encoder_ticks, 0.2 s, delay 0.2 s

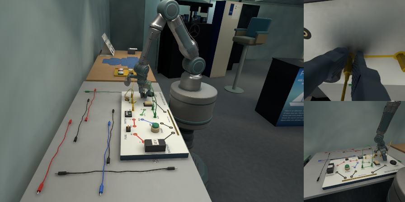R joints -34 30 133 -36 34 159, 356 120 51, 2 -38 -92, 100 -3 3, 12. Torso joints 192. Base. Camera 56 1347 629, 17 -88 -44, -97 -22 7
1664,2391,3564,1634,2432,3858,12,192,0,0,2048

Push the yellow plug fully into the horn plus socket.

1666,2389,3566,1634,2429,3857,27,192,0,0,2048
